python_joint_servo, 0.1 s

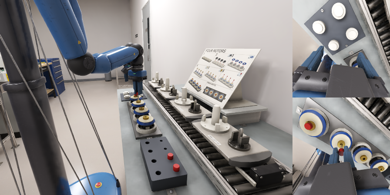R joints -42 11 91 0 -102 -4, 394 65 78, 0 0 -100, 71 -70 0, 16. L joints 22 -3 110 0 -107 24, 389 339 90, 0 0 -100, 72 -70 0, 94. Torso joints 845. Base. Camera 282 -776 322, 17 93 -31, 98 -19 -3
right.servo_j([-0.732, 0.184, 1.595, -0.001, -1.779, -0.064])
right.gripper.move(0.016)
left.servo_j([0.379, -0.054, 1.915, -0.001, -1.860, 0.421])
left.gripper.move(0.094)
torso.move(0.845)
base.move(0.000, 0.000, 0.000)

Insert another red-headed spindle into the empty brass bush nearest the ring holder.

right.servo_j([-0.733, 0.181, 1.567, -0.001, -1.748, -0.063])
right.gripper.move(0.000)
